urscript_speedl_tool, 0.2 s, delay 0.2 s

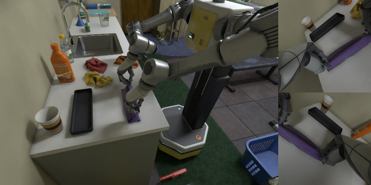R -46 515 672, 22 97 3, -93 22 -30, 0, tips 18 46 133, 24 58 135, 6 57 135, -12 53 132. L 5 512 470, 21 98 8, 95 -22 20, 0, tips 18 -46 132, 25 -61 135, 7 -58 134, -11 -56 131. Base. Camera 1505, 2 66 75, 100 -3 0

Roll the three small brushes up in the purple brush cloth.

speedl(in_tool([0.003, -0.022, 0.034, 0.07, 0.03, 0.00]), a=5) # right
rq_move(255) # right
set_thumb([0.000, 0.000, 0.000]) # right
set_index([0.000, 0.000, 0.000]) # right
set_middle([0.000, 0.000, 0.000]) # right
set_ring([0.000, 0.000, 0.000]) # right
speedl(in_tool([0.003, 0.026, 0.036, -0.06, 0.00, 0.00]), a=5) # left
rq_move(255) # left
set_thumb([0.000, 0.000, 0.000]) # left
set_index([0.000, 0.000, 0.000]) # left
set_middle([0.000, 0.000, 0.000]) # left
set_ring([0.000, 0.000, 0.000]) # left
set_base([0.000, 0.000, 0.00])
